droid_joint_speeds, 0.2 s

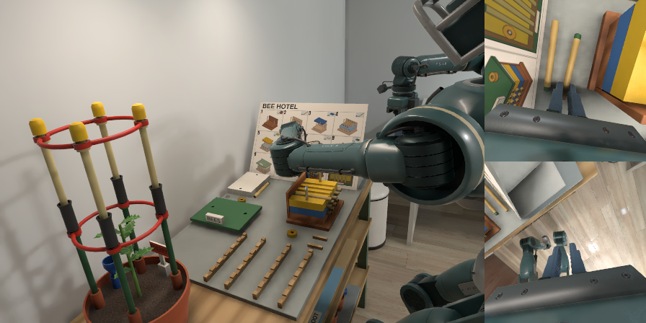R joints 118 63 -102 130 -72 92 65, 329 -228 194, 0 1 -100, 3 -100 -1, 18. L joints 79 10 -87 60 -87 91 -111, 511 29 26, -24 -8 -97, -33 95 0, 10. Torso joints 300. Base. Camera -202 807 566, 75 -54 -37, -61 -78 -11

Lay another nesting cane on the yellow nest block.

[0.00, 0.00, 0.00, 0.01, 0.00, 0.00, 0.00, 0.84, 0.21, 0.06, 0.10, 0.15, 0.12, 0.21, 0.12, 1.00, 0.000, 0.000, 0.000, 0.00]
